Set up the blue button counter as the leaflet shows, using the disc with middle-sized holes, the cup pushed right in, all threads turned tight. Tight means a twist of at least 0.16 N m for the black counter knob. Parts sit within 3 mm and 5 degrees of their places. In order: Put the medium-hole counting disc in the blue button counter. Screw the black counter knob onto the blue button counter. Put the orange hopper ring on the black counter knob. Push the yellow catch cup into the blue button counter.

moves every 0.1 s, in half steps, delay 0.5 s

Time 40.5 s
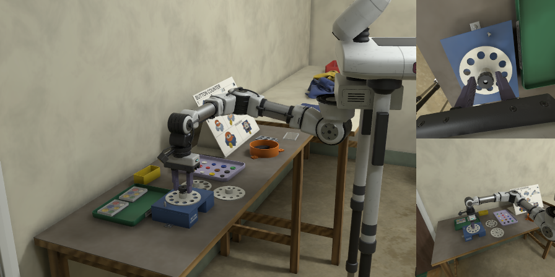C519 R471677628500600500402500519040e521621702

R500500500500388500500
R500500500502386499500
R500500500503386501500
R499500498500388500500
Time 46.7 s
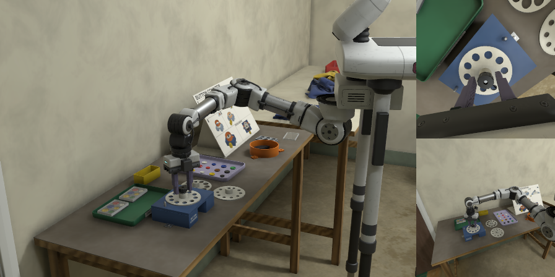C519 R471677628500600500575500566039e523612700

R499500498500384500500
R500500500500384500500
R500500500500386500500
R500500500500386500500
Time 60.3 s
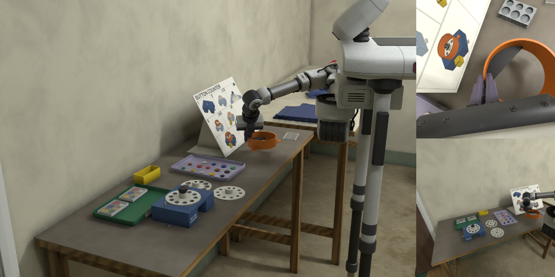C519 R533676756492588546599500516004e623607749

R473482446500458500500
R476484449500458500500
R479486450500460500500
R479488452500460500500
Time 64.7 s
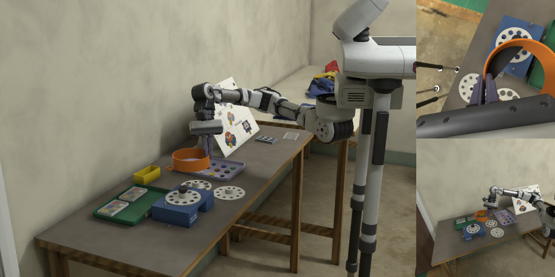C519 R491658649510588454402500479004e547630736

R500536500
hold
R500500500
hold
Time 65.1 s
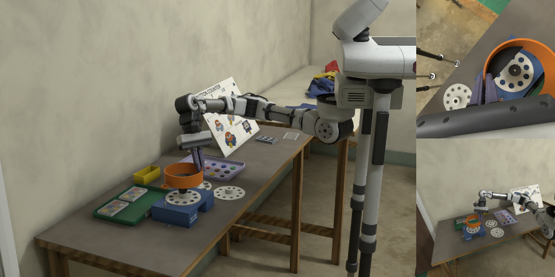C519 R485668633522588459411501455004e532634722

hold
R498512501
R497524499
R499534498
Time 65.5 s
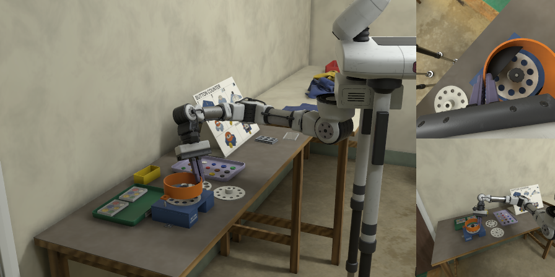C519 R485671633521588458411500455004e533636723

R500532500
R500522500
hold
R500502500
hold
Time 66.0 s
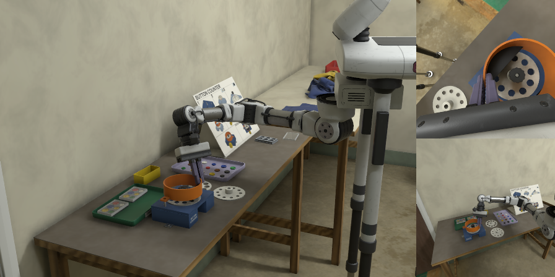C519 R485675633521588458411500455004e533638723

hold
R500502500500500500516
hold
hold
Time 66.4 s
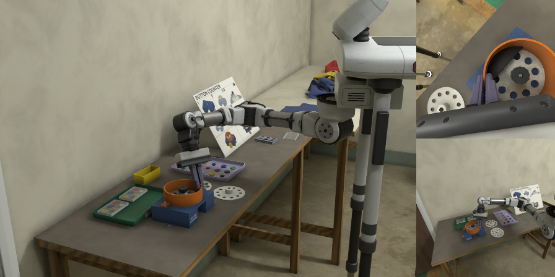C519 R485678633521588458411500455004e533640723

hold
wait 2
R500486500
R500460500
R488444518500504500540
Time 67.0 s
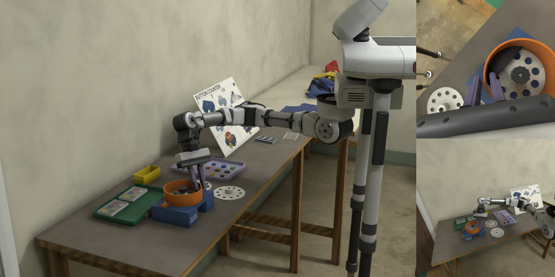C519 R485678633521588458411500455020e533640723

R466446550500510500540
R445464579497520499540
R435482594497526499540
R434496594497532499540
R436502589496538500526
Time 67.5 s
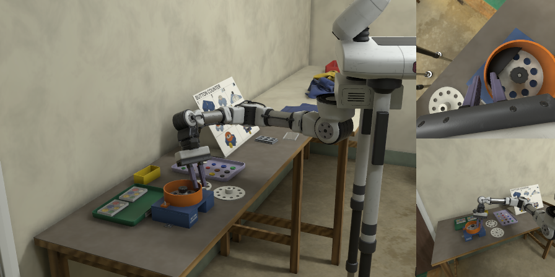C519 R485673633521588458411500455020e533637723

R439506581496540500500
R444508577496540500500
R448508571496540501500
R449510569496542501500
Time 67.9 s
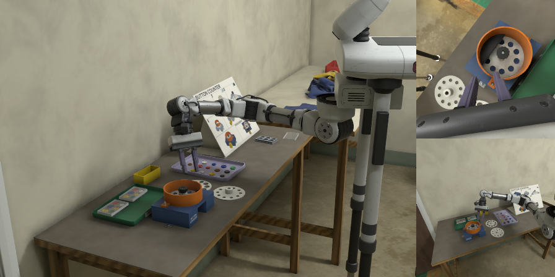C519 R474667649515588454405500468046e537635728

R449512569496542501500
R446514572496542501500
R443518580496540501500
R439522586496540501500
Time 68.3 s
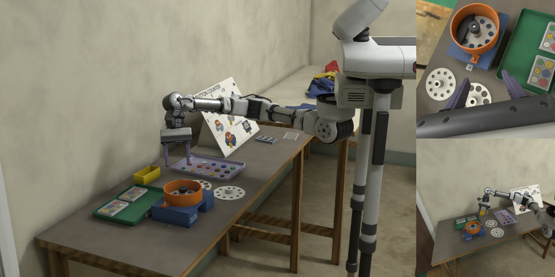C519 R463668665503586449400500495065e542636732

R435528592496536501500
R434534594496530501500
R444538582499524503500
R459542561501516502500
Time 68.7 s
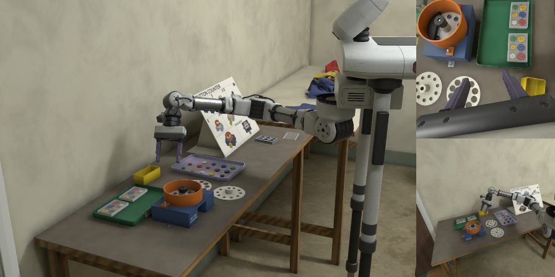C519 R452670680487585448403500524065e545638735

R474534534501510502500
R488520513
hold
hold
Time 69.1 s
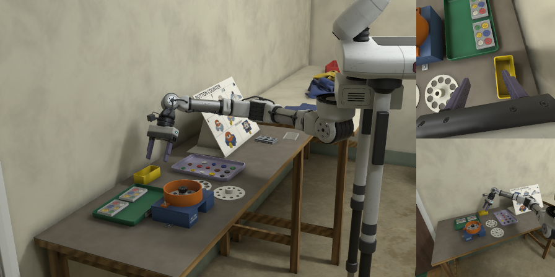C519 R440676699475583450411501546065e543640734

hold
R505520502
R508540503500502500500
R508554503
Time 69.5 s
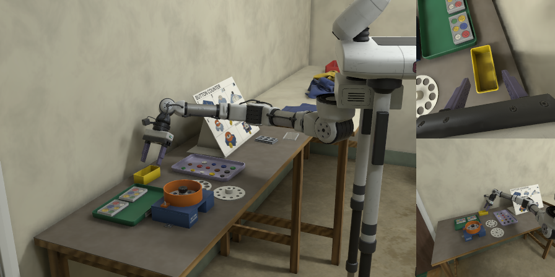C519 R435682705471583452414500552065e542642732

R503548501500502500500
R499530498
hold
hold
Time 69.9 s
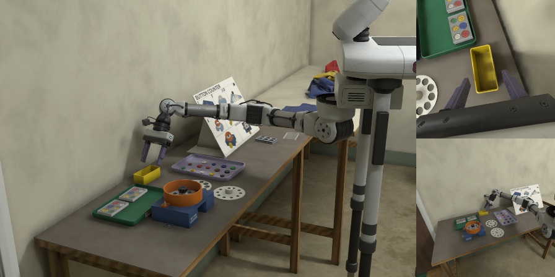C519 R436684705471583452414500552065e543644733

hold
R500500500500500500460
R500500500500500500460
R500500500500500500460
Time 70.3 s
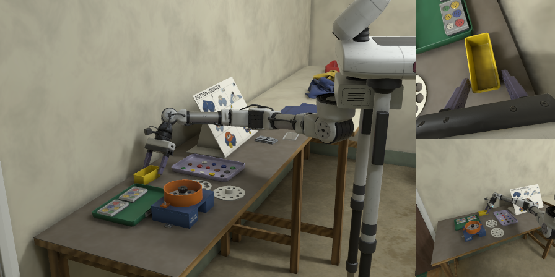C519 R436692705470583453415500553065e544647733

R500500500500500500460
R500500500500500500460
R500500500500500500490
R500500500500500500490
R500500500500500500490
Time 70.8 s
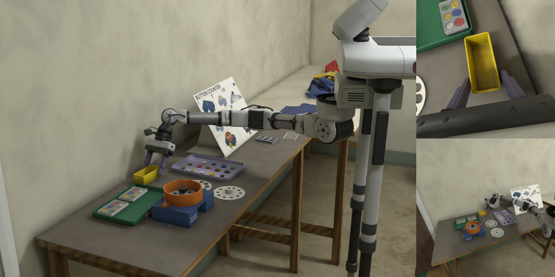C519 R436692705470583453415500553050e544647733

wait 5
R506472498500502500500
R514444492500504500500
R536424476500510500500
R557428459500514500500
R571434445500518500500
R577442438497520499500
R578450431497524499500
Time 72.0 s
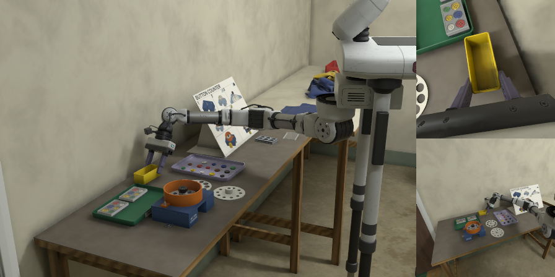C519 R437687704469583453416500554050e545645735

R578456429499528498500
R574460426499532498500
R572464425497536499500
R568470426498538501500
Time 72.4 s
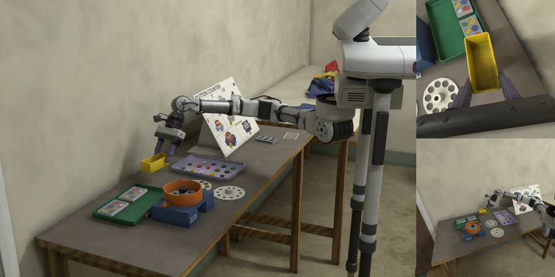C519 R450674694464583457423499564050e557638744

R565474430500538500500
R561478429499538498500
R557480431499540498500
R553484432500540500500
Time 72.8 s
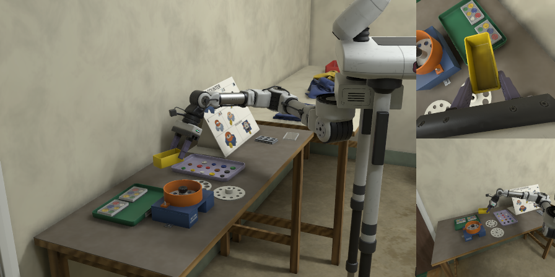C519 R465665680456583466439500579050e566628748

R551486433500540500500
R552488430498540501500e446464454
R552490429498540501500e430482448
R550494425500540500500e411498436
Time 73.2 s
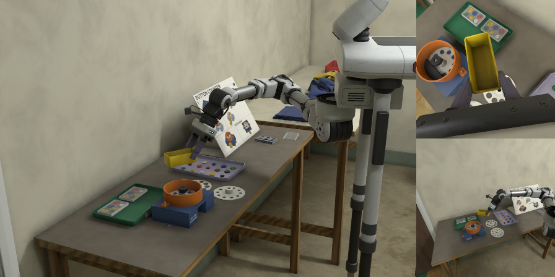C519 R477660666448583479463500593050e566615746

R551496420499540498500e402496418
R552502413500540500500e403478398
R554508406500540500500
R552518403500536500500
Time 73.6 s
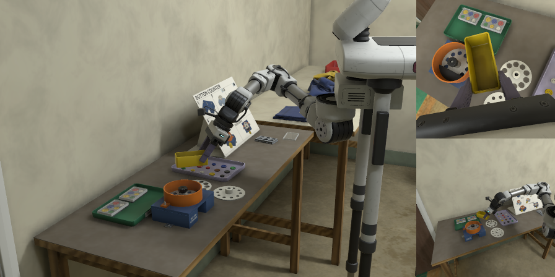C519 R488658652444583494490500599050e556607737

R549528404500532500500
R544544408500526500500
R537558413498524501500
R528576427497520499500
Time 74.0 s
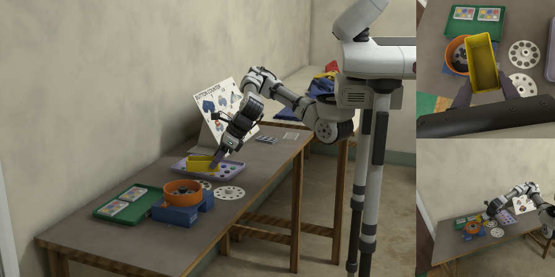C519 R498658634445583510517500599050e537602718

R520588445499516498500
R512584470500512500500
R506568487498508501500
R503538497
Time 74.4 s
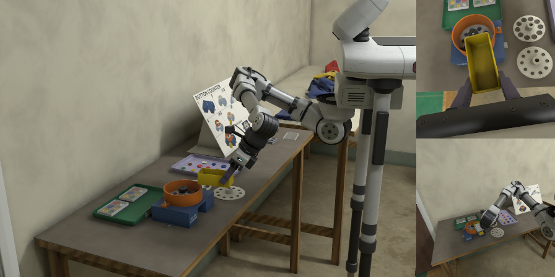C519 R507666616448583521536499593050e524600691

hold
hold
hold
hold
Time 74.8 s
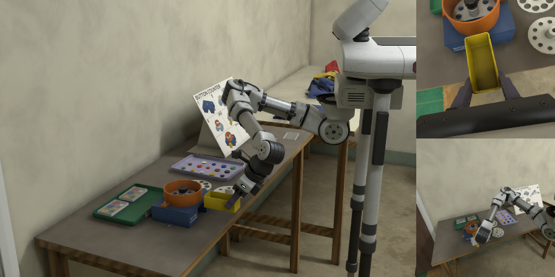C519 R509684608450583526545500589050e518608677

R494518502
R491536505
R480540510502502499500
R469528514
R457514521
R452506525
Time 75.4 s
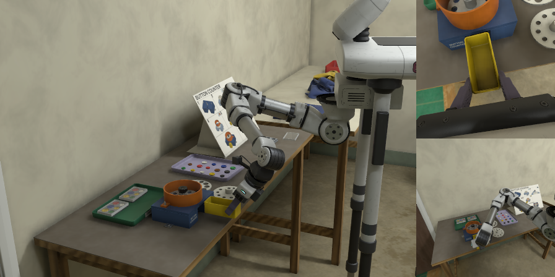C519 R509684608450583525545500589050e517610677

R446500527
R448500527
R454500524
R460502520
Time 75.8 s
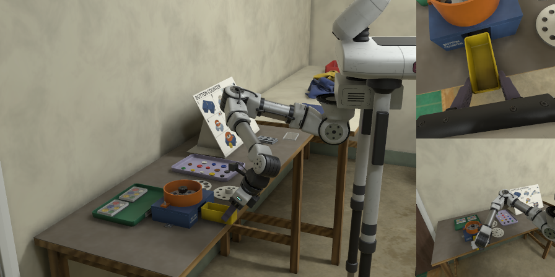C519 R505691610451583526546499589050e517613679

R472502515
R480504510
hold
hold
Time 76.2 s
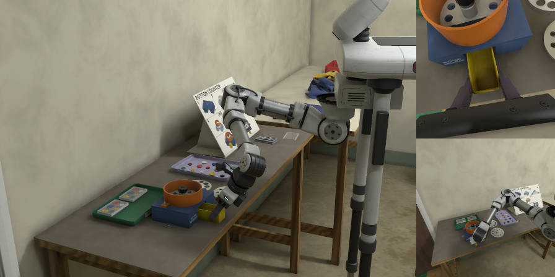C519 R495692616451583526546499589050e518613685

R500502500
hold
hold
hold
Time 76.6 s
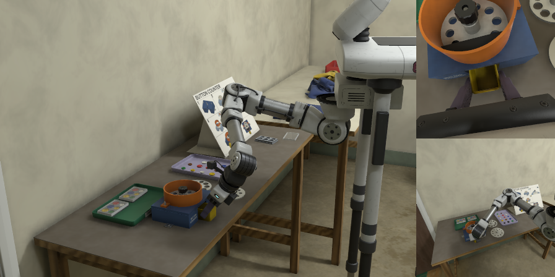C519 R490692618451583526546499589050e518613687

R500500500500500500500
hold
hold
hold
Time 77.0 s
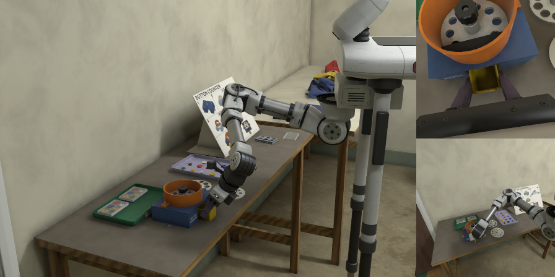C519 R490692618450583526546499589050e518613687

R500500500500500500514
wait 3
R500500500500500500540
R507486495500500500540
R520462490500500500532
R525432486
R522410489
R514398492
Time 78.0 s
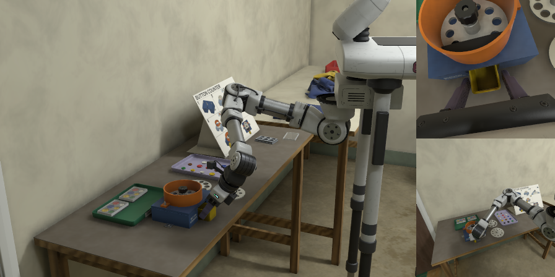C519 R490692618450583526546499589070e518613687

R507392497
R504402499
R502418499e509488512
R500446500e497512510
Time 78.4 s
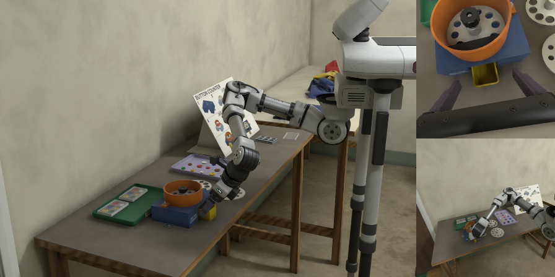C519 R493683616450583526546499589110e520607687

hold
R498496501
hold
hold
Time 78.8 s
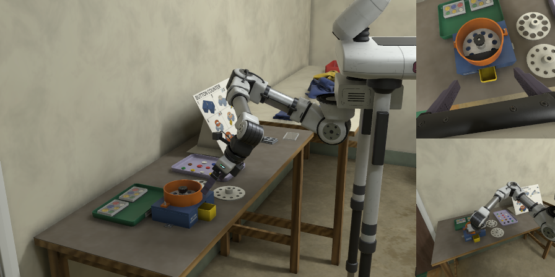C519 R495662615450583526546499589110e524598689

hold
hold
hold
hold
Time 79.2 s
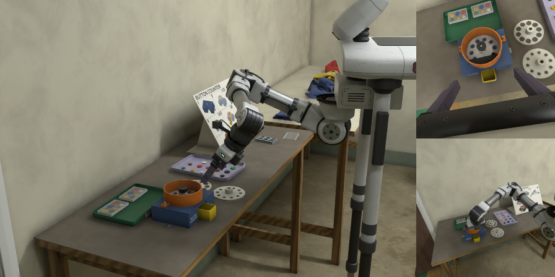C519 R495657616451583526546499589110e524600690

hold
hold
hold
hold
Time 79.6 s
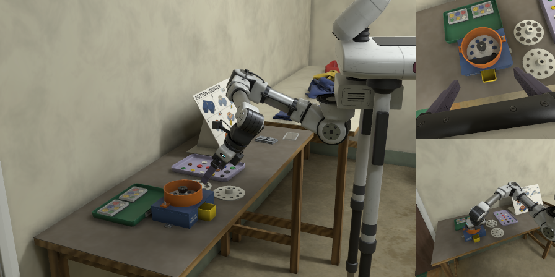C519 R495657616451583526546499589110e524600690

hold
hold
hold
hold
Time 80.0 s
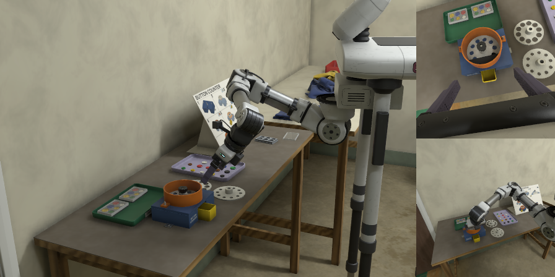C519 R495657616451583526546499589110e524600690

done
